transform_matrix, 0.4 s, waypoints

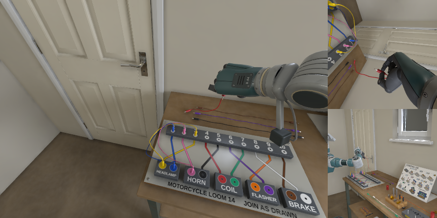R 519 -75 1133, 77 -4 -64, 5 100 1, 0, tips 17 35 106, 19 55 109, 6 45 63, -10 43 56, -22 42 51. Base. Camera 133 16 1390, 70 18 -69, 24 -97 0
matrix: -0.641 0.055 0.766 0.519 0.042 0.998 -0.036 -0.075 -0.767 0.010 -0.642 1.133; gripper: 0.000; thumb: 0.017 0.035 0.106; index: 0.019 0.055 0.109; middle: 0.006 0.045 0.063; ring: -0.010 0.043 0.056; little: -0.022 0.042 0.051
base: 0.000 0.000 0.000

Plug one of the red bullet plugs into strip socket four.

matrix: -0.505 -0.365 0.782 0.520 -0.191 0.931 0.312 -0.071 -0.842 0.008 -0.540 1.053; thumb: 0.018 0.041 0.103; index: 0.020 0.049 0.104; ring: -0.011 0.043 0.056; little: -0.021 0.041 0.052
